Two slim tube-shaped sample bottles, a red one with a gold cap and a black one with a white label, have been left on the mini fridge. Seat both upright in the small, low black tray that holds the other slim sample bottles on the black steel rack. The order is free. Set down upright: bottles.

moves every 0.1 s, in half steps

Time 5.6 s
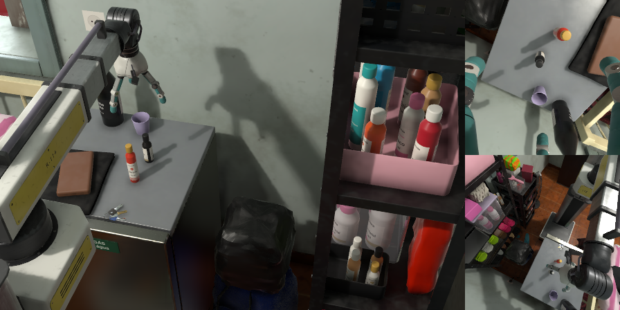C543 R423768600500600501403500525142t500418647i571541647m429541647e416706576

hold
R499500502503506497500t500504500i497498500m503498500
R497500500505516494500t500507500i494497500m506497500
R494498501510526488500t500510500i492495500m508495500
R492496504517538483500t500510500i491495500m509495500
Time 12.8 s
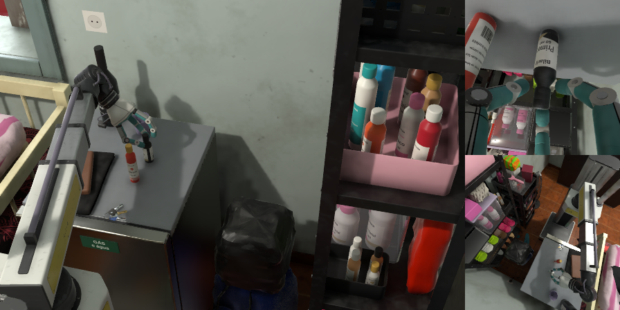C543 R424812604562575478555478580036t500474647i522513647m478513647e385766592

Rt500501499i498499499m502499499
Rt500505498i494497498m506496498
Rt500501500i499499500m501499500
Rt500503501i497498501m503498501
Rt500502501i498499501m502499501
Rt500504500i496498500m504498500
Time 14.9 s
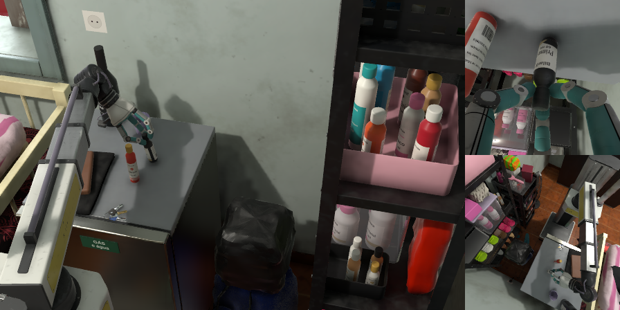C543 R424811604562576478555478580017t500482646i514510646m489507645e385765592

R500460500e500462500
R500448500e497456500
R500442500e494454501
R500444500e496454502
R500446500m505497498e497454500
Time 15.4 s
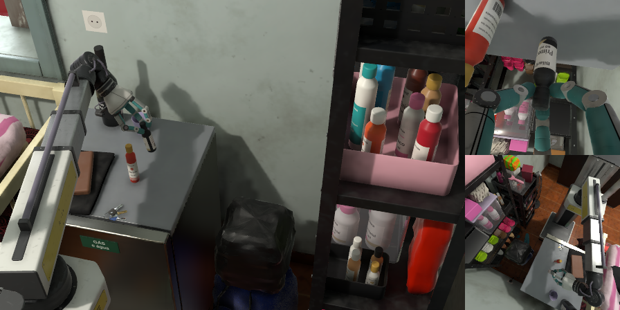C543 R424799604563574478555478580017t500482646i515509646m489507645e385753593

R500446500502500504500e497456500
R500448500e500456500
R500448500e500454500
R500446500e500454500
R500448500i492490495m504497497e500454500
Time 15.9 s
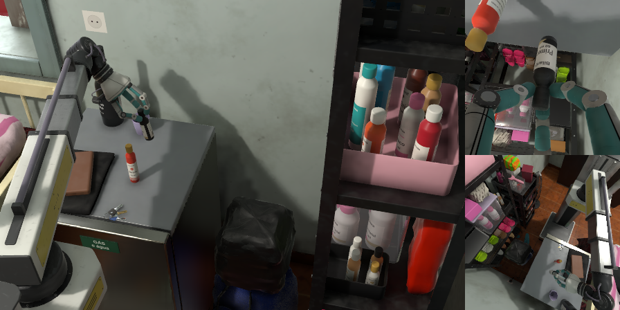C543 R424787604563574478555477580017t500482646i515509646m489507646e385741593

R500448500e500454500
R501452498e501454498
R500462500e504458498
R500478500m503497499e504474498
hold
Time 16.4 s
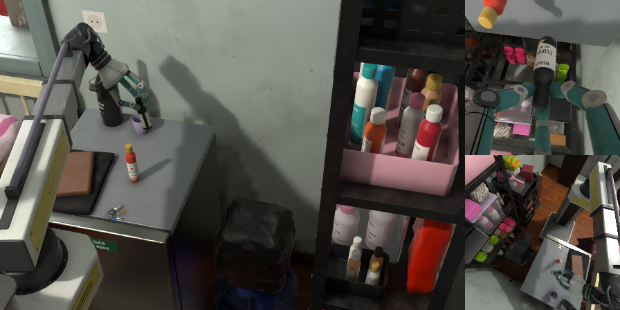C543 R424776604562576478555478580017t500482647i515509646m489507645e385730592

hold
R515502484500498500500
R536502465500496500500
R556502443500494503500
R569502430500494503500
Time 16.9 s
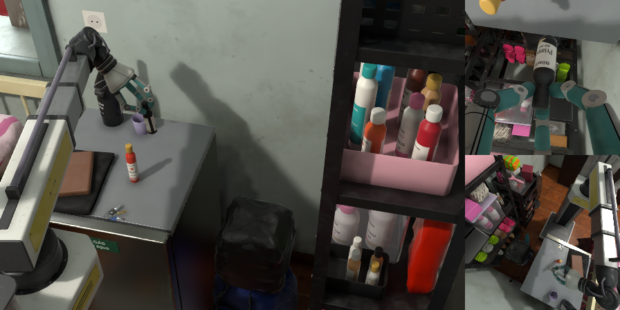C543 R431777597561576480553478582017t500482647i515509646m489507646e391730585

R577502420500492503500
R578504422500492503500
R577504420500492503500
R577504423500492503500
R577502420500492503500
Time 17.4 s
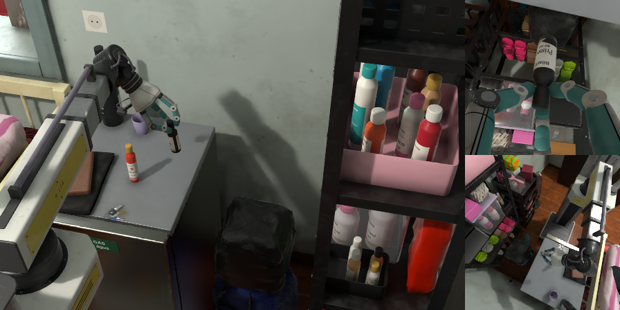C543 R451778576560578485548480585017t500482647i515509646m489507646e408730562

R578502422499492502500t501509496m502498498
R575502422499492502500
R577504423502492501500
R577504423502492501500
R578502422500492503500
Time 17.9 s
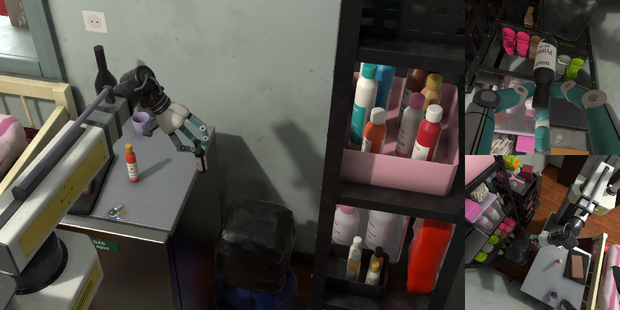C543 R472779556559580489542480588017t500482646i515509646m488507645e425730540

R575502422500492503500
R577502420500492503500
R577502420499492502500
R577502423499492502500
R577504423500494503500
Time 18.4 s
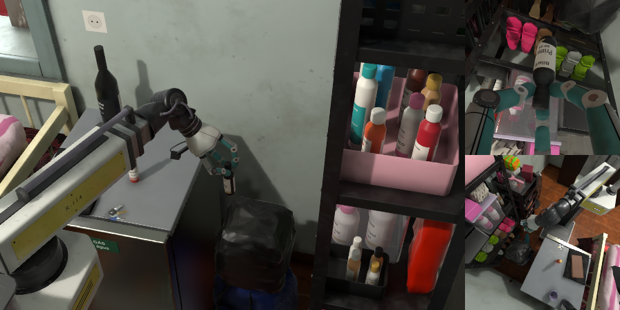C543 R492780535558581494536482591017t500482646i515509646m488507645e441730519

R578504422500494503500
R577502420502492501500
R575502422500492500500
R575502422499492502500
R576502425500492503500
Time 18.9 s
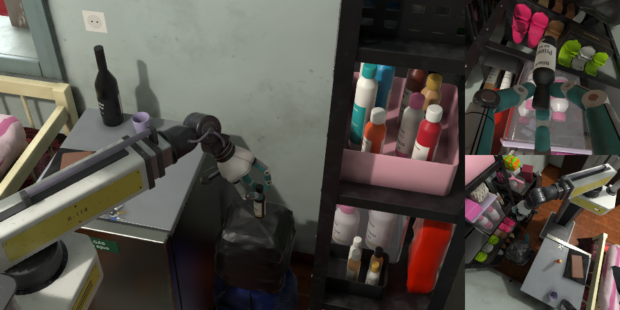C543 R512781514556583498530482594017t500482646i515509646m488507645e458730500

R565502434500494503500
R551500449499496502500t501509496m501497500
R536502465
R524500473500498500500
R513500484
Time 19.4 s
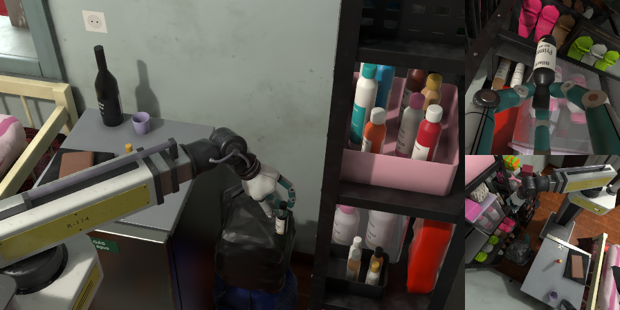C543 R525782501555584501526482595017t500482646i515509646m488506646e469730490

hold
Rt501509496m503498498
hold
R503500500
R516500493500498500500
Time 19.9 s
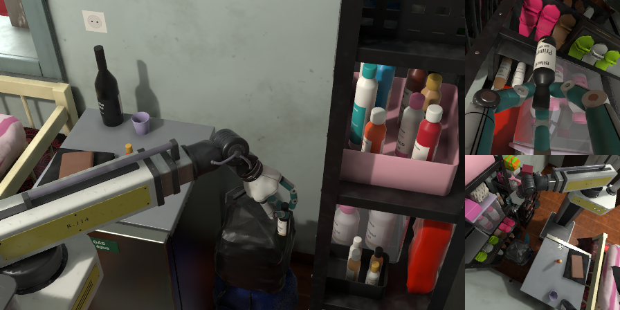C543 R525781500555584501526482595017t500482646i515509646m488506646e470730489

R533500481
R555500470500496500500
R572500465
R582500468500496500500
R584500472
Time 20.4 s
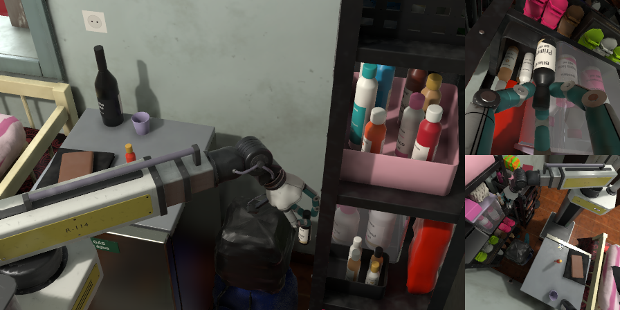C543 R540781493554584502523482596017t500482646i515509646m488506646e484730483

R573500479
R561500485
R543500491
R529500493m502499499
R514500496
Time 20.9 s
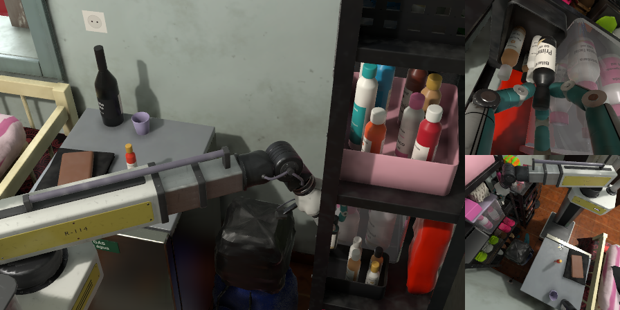C543 R555782489554584503523482596017t500482646i515509646m488506646e498730481

hold
R500500500
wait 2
R500508500e497510500
R500524500e497526500
R499542502e502538501
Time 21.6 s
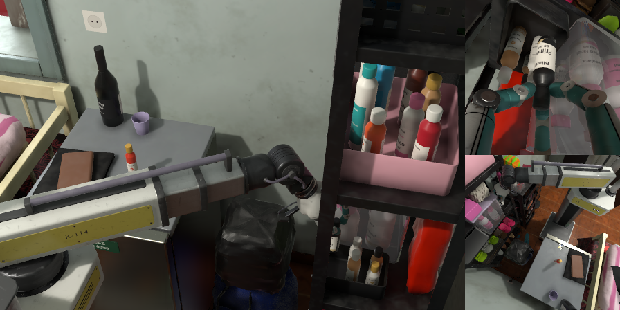C543 R556785489554584503523482596017t500482646i515509646m488507646e498732481

R499554502e504546501
R500558500e507546501
R501556498e506546499
R500554500e503546500
R499548502e497544500
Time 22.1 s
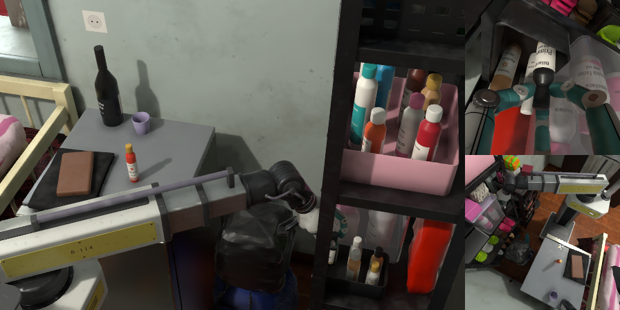C543 R556798489553585502523483596017t500482646i515509646m488507646e499745481

R499536502e493542499
R500518500
hold
hold
hold
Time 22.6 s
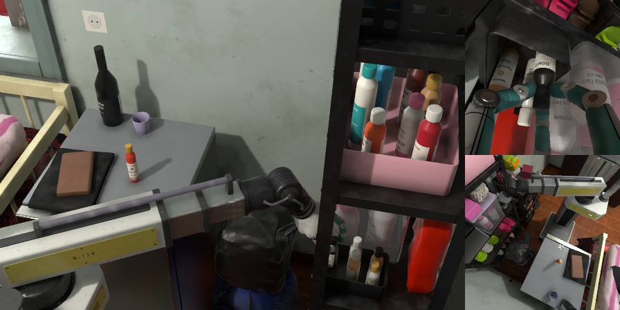C543 R556801489554584503523482596017t500482646i515510646m488507646e498750481

Rt501508497i492491495m503499499
Rt500504499i496495498m501500500
Rt500499500i500499500m500499500
Ri501500500m499500500
Ri501500500
Rt500499500i501500500m499501500
Ri501501500m498501500
Rt500496500i503502500m497502500
